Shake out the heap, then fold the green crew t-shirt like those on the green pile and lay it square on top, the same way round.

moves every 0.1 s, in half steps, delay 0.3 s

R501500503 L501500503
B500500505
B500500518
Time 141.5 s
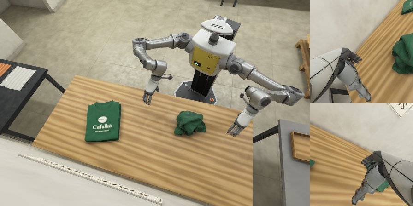C563 R486738382500600500440500420104t509490633i525612635m507613635r489613631e461710476 L616743330500600500560500580104t509510633i525388635m507387635r489387631e709731374

B500500535
B500500551
B500500563
B500500569
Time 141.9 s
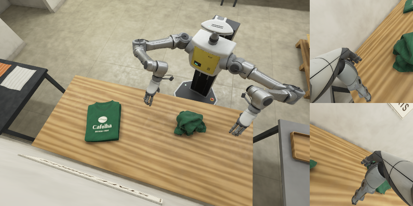C563 R492738376500600500444500417104t509490633i525612635m507613635r489613631e462710469 L624743331500600500556500583104t509510633i525388635m507387635r489387631e714730379

B500500570
B500500564
B500500554
B500500540
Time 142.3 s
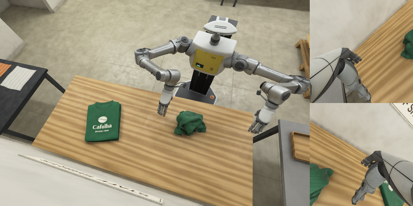C563 R517738357500600500460500408104t509490633i525612635m507613635r489613631e470710442 L654743336500600500540500592104t509510633i525388635m507387635r489387631e734731401

B500500522
hold
hold
hold
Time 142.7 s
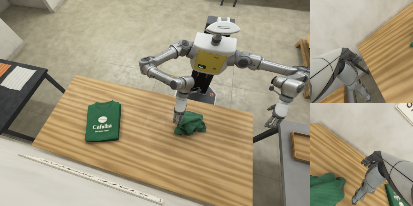C563 R534738347500600500471500404104t509490633i525612635m507613635r489613631e477710426 L673744343500600500529500596104t509510633i525388635m507387635r489387631e745731417

hold
R503506503500498500500
R512536502500484500500t501503501i500496501m500496500r500496500
R523570502500470500500t501507501i500493501m500493500r500493500
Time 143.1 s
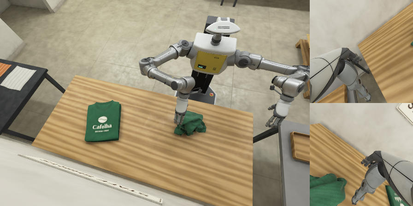C563 R534738347500600500471500404104t509490633i525612635m507613635r489613631e477710426 L673743343500600500529500596104t509510633i525388635m507387635r489387631e745731417

R529588503500464500500t502510500i500493500m500495500r500495500
R531590503498462499500t501504500m500495500r500495500
R532588506498462499500t500502499i500497499m500495500r500495500
R532590506501462498500t500503500i500498500m500498500
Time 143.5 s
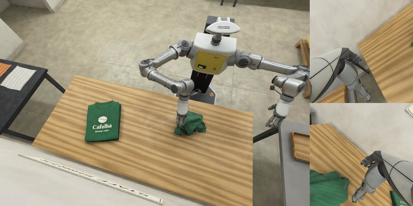C563 R538750347499600500488500401092t510497634i525605636m506607635r489607631e475717426 L673743343500600500529500596104t509510633i525388635m507387635r489387631e745731417

R531590503501462498500t500512501i500494501m500497500
R529588503501464498500t500503500i500498500m500499500
R518572503498478499500t500498500i500501500
R507556503498492499500t499494499
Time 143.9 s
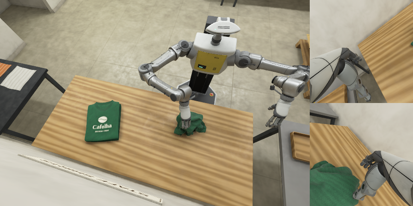C563 R544768347500600500515500401083t511503634i525601636m506603635r489602631e473729426 L673743343500600500529500596104t509510633i525388635m507387635r489387631e745731417

R501548503
R501548503
R499548502
R499544504
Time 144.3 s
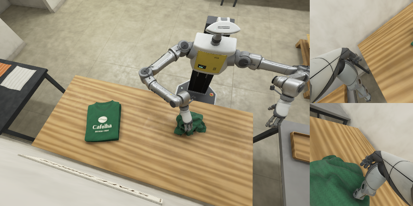C563 R547780347500600500525500403085t510500634i525602636m506602635r489602631e473737426 L673743343500600500529500596104t509510633i525388635m507387635r489387631e745731417

R499528504
R499512502
hold
Rt500501501
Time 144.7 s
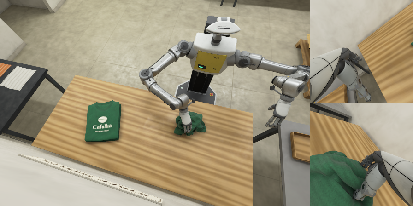C563 R547789347500600500525500403086t510500633i525602636m506602635r489602631e473741427 L673743343500600500529500596104t509510633i525388635m507387635r489387631e745731417

R499500502
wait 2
Rt500502500i500499500m500499500r500497500
R499502504t500508500i500495500m500497500r500495500
Rt500513501i500492501m500496500
Rt500512500i500493501m500495500r500496500
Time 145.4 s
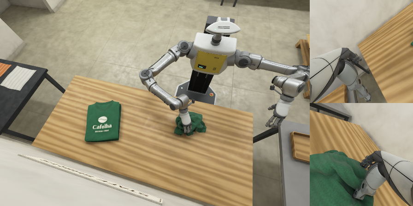C563 R547789347500600500525500403085t510501634i525602636m506602635r489602631e473741427 L673743343500600500529500596104t509510633i525388635m507387635r489387631e745731417

Rt500506500i500496500m500496500r500496500
Rt499500499r500496500
Rt499499499i500499499m500497500r500495500
Rt500509499i500493500m500494500r500495500
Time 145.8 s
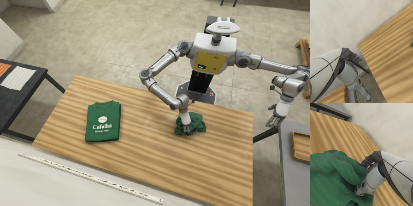C563 R547789348500600500525500403067t512512635i525594636m506597635r489596631e473741427 L673743343500600500529500596104t509510633i525388635m507387635r489387631e745731417

Rt501526496i499484499m500489499r500495500
Rt504542489i499474496m500484497r500495500
Rt504540487i499474494m500482497r500493500
Rt502529489i499478494m500483497r500491500
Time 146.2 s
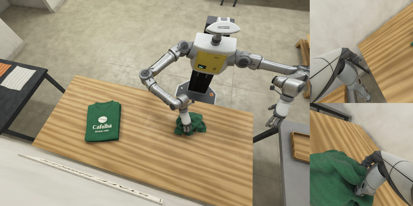C563 R547789348500600500525500403053t514520634i524587636m506590635r489590631e473741427 L673743343500600500529500596104t509510633i525388635m507387635r489387631e745731417

Rt500517493i499483495m500486498r500489500
Rt500516493i498481495m500489498r500489500
Rt500518492i498480494m500489498r500489500
Rt501520491i498479494m499489498r500491500
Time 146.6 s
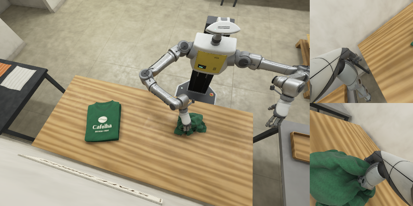C563 R547789348500600500525500403006t519548627i524570633m506572633r489580631e473741427 L673743343500600500529500596104t509510633i525388635m507387635r489387631e745731417

Rt501521489i498479492m499489497r500493500
Rt502523488i498478491m499488496r500494500
Rt502524488i498477491m500487496r500495500
Rt502524488
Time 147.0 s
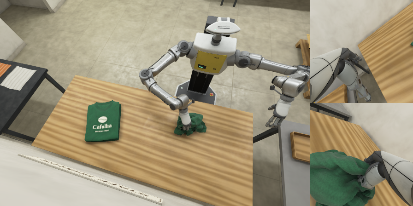C563 R547789348500600500525500403005t519547629i524568635m506568634r489568632e473741427 L673743343500600500529500596104t509510633i525388635m507387635r489387631e745731417

Rt502525487i497476491m500487495r500497500
Rt502526486m500486494r500497499
Rt503527486i496476490
Rt503527486m499486494r500497499
Rt503527486i497475490
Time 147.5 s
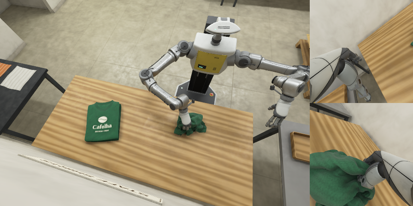C563 R547789348500600500525500403004t518547630i524567635m507567635r489563631e473741427 L673743343500600500529500596104t509510633i525388635m507387635r489387631e745731417

Rt503527485m499485494
Rt503528485r500498500
Rt503529485r500497500
Rt503529484i494475489m500484493
Rt503530484r500497499
Rt503530484r500497499
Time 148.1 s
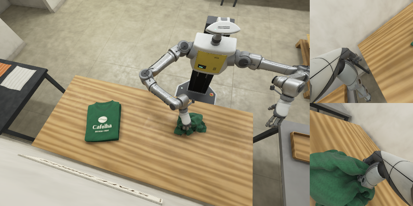C563 R547789348500600500525500403004t518546630i528565635m507567636r489561632e473741427 L673743343500600500529500596104t509510633i525388635m507387635r489387631e745731417

Rt503530484
Rt503531484m498483493r500497499
Rt503531483
Rt504531483r500497499
Rt504531482i492475489m500483492r500497499
Rt504531482
Rt504532482r500497499
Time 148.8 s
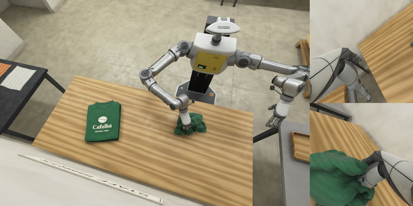C563 R547789348500600500525500403003t518546631i529565635m506567637r489561632e473741427 L673743343500600500529500596104t509510633i525388635m507387635r489387631e745731417

Rt504532482i490477490m499482492r500496499
Rt504533482
Rt504533482m498482492
Rt504533482i492475489
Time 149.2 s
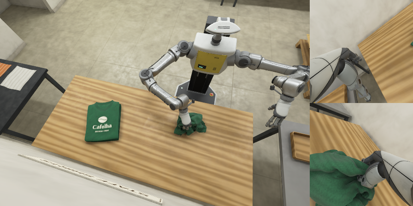C563 R547789348500600500525500403003t518546631i531563635m508567637r489560632e473741427 L673743343500600500529500596104t509510633i525388635m507387635r489387631e745731417

Rt504533482
Rt504533481i493474488
Rt504534481m499483492
Rt504534481
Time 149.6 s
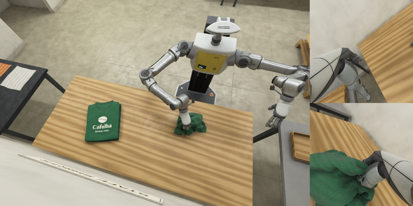C563 R547789348500600500525500403003t518545632i527564636m506565637r489558632e473741427 L673743343500600500529500596104t509510633i525388635m507387635r489387631e745731417

Rt504534481
R499500502500500500500t504534481r500498500
Rt504534481
Rt504534481
Rt504534481r500498499
Rt504534481
Rt504534481
Rt504534481
Rt504534481
Rt504534481
Rt504534481
Rt504534481
Rt504534481
Rt504534481
Rt504534481
Rt504534481
Rt504534481
Rt504534481
Rt504534481
Rt504534481
Rt504534481
Rt504534481
Rt504534481
Rt504534481
Rt504534481
Rt504534481
Rt504534481
Rt504534481
Rt504534481
Rt504534481
R501478503498502499500t504534481 L497498503497502501500
R501442503494502498500t504534481 L493496506495508502500
R499416502492504499500t504534481 L492494510492510503500
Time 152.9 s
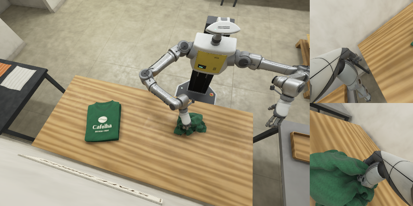C563 R547789348500600500525500403003t518545632i525565636m506565637r489557632e473741427 L673743343500600500529500596104t509510633i525388635m507387635r489387631e745731417

R499408504492504499500t504534481 L491494512490512505500
R499406504492504499500t504534481 L492496510490512505500
R499408502492504499500t504534481 L492496510490510503500
R499408502492504499500t504534481 L490494509492510503500
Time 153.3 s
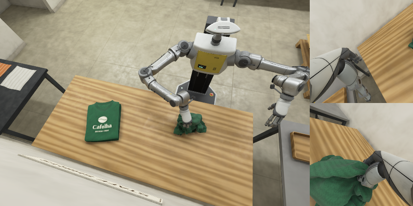C563 R547774348501600495523495403003t518545632i525565636m506564637r489557632e472734428 L671742344498600495535505594104t509510633i525388635m507387635r489387631e745735417

R499408504493504497500t504534481 L490494509492512505500
R499406504493504497500t504534481 L490496509492512505500
R501408503493504497500t504534481 L493494508490510503500
R501408503492504499500t504534481 L493494508490510503500
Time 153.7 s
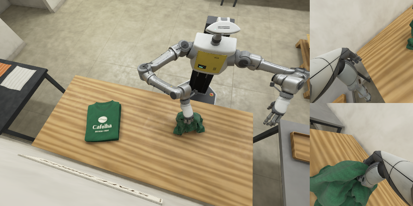C563 R547755347502599490520489403003t518545632i525565636m506564637r489557632e472724428 L669741345494599489542512590104t509510633i525388635m507387635r489387631e745740418

R499408504492504499500t504534481 L492494510490512505500
R499410504490504498500t504534481 L491496512492512505500
R499412504486502497500t504534481 L489496511492510505500
R500414506484500498500t504534481 L488496510491510507500
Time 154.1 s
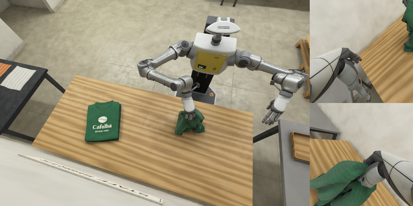C563 R547736347503599484518484403003t518546632i525565636m506565637r489557632e473715429 L668740346490598483548520585104t509510633i525388635m507387635r489387631e745746418

R500414506482500497500t504534481 L488498510491510507500
R500414504482500497500t504534481e502476507 L489498511493510508500
R499416504482500497500t504534481 L489498511493510508500
R498414506482500497500t504533482 L489498511491510507500
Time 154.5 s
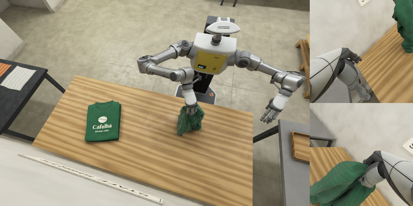C563 R547718348505596474517473405003t518546632i525565636m506565637r489557632e473708431 L665739348484596477553527580104t509510633i525388635m507387635r489387631e744752419

R498414506482500497500t504533482i495473488m500483492 L489498511491510507500
R500414506482500495500t504533482 L489498511492510505500
R500416506482502495500t504534481 L488498510492512505500
R500416506482502497500t504534481m499482491r500498500 L488498510491512507500
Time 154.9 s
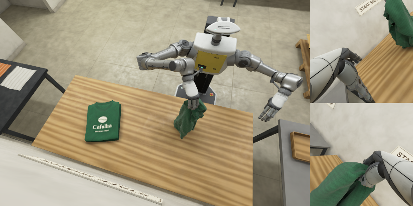C563 R547700348506592462516462409003t518546632i527565636m506565637r489557632e474702433 L663738349478594473557535574104t509510633i525388635m507387635r489387631e743758419

R500416506482500497500t504535481m499481491 L489498511491510507500
R499414504482500497500t504535481 L490498509491510507500
R499414504482500497500t504535481 L488498508491510507500
R498414506482500497500t504535480r500498499 L488498510493510508500
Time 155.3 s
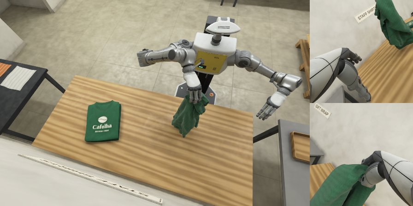C563 R547683348509587451515451414002t518546632i530563636m506566637r489557632e476696434 L660738351471591469561542567104t509510633i525388635m507387635r489387631e742764420

R500412506480500497500t504535480i490474488 L486500509492512510500
R500410506480500497500t504535480 L484500509491512512500
R500410506478500496500t504535480 L482502508491512512500
R500410506478500496500t504535480 L482502508491512512500
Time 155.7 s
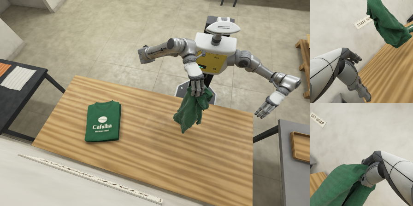C563 R547664348510580441513440421002t518546632i530563636m506566638r488556632e478690435 L657737352464587466563549560104t509510633i525388635m507387635r489387631e740770420

R498410506478500496500t504535480 L482502508491512512500
R500408506477500498500t504535480 L484502509491512512500
R498410506477500498500t504534480 L484502509492512510500
R498410506478500496500t504534480 L482502508492512510500
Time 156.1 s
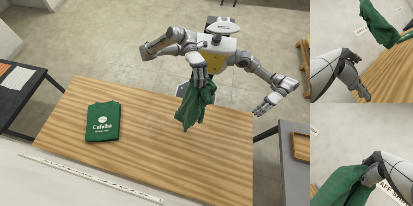C563 R547645348513571430512429430002t518546632i528564637m506565638r489556632e482684435 L653737353454581464564558551104t509510633i525388635m507387635r489387631e737777420

R500412504478500496500t504534480 L482502508491512512500
R500412504478502496500t504534480 L483502506491512512500
R500410506478502496500t504534480 L484502507493512512500
R500432506484500498500t504534481 L487502506495510509500
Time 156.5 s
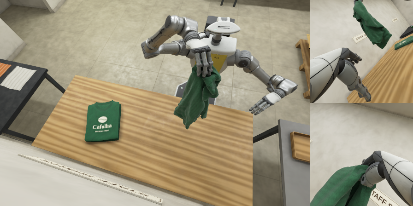C563 R547626348514560421510420441002t518547632i529564637m506566638r489556632e486679436 L649737354445575464563566542104t509510633i525388635m507387635r489387631e733784420

R499468504492500499500t504534481i492472487
Rt504534481 L497500503
Rt504534481r500498500
R499502504498500499500t504534481
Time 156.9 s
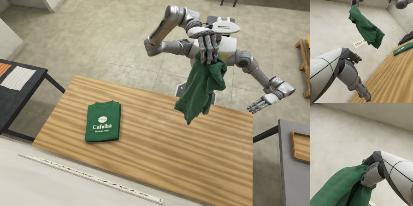C563 R547612348515551415509414450002t518547632i528564637m506566638r489556632e491674435 L647737355438571465561571535104t509510633i525388635m507387635r489387631e730788420

Rt504534481
Rt504534480
Rt504534480m500481490 L500502504
Rt504534480
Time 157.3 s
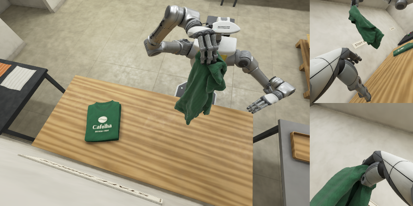C563 R547612348515550415509414450002t518547632i527565637m506565638r488554632e490674435 L647737355439571465561571535104t509510633i525388635m507387635r489387631e730788420

Rt504534480 L500502504
Rt504534480
Rt504534480
Rt504534480
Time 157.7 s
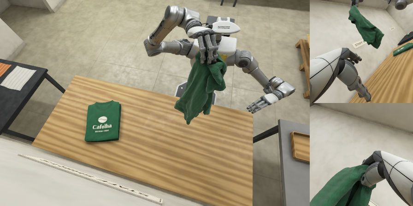C563 R547612348515550415509414450002t518547632i527565637m508565638r488554632e490674435 L647737355439571465561571535104t509510633i525388635m507387635r489387631e730788421

Rt504534480
Rt504534480
Rt504534480
Rt504534480
Rt504534480
Rt504534480
Rt504534480
Rt504534480
R499506504t504534480
R499580504t504534480e454552502
R498674506498502499500t504534480e412600511
R497674503t504534480
R498588506t504534480
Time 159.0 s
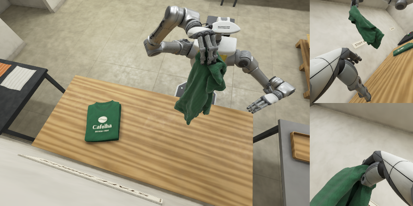C563 R547617348515550415508413451002t518547632i527565637m508565638r488554632e487678436 L647737356438571465561571535104t509510633i525388635m507387635r489387631e730788421

R504442506t504534480
R504322506t504534480
R504324506t504534480
R503412508t504534480
